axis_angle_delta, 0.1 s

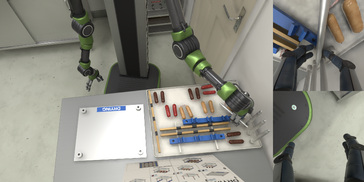R 146 -272 412, 14 -10 -99, 81 -57 17, 126, tips 0 -75 146, 12 74 147, -12 74 147. L 494 672 815, 15 16 -98, -71 70 1, 26, tips 0 22 145, 12 -22 147, -12 -22 147. Base. Camera 957 282 1820, -48 -13 -87, -16 99 -6

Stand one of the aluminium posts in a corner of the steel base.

right position: 0.0 0.0 0.0; rotation: 0.81 -0.59 -0.02 0.1; thumb: 0.0 0.0 0.0; index: 0.0 0.0 0.0; middle: 0.0 0.0 0.0
left position: 0.0 0.0 0.0; rotation: -0.94 -0.23 0.25 0.1; gripper: 1.7; thumb: 0.0 -0.4 0.1; index: 0.0 0.6 0.0; middle: 0.0 0.5 0.0
base: 0.0 0.0 0.0
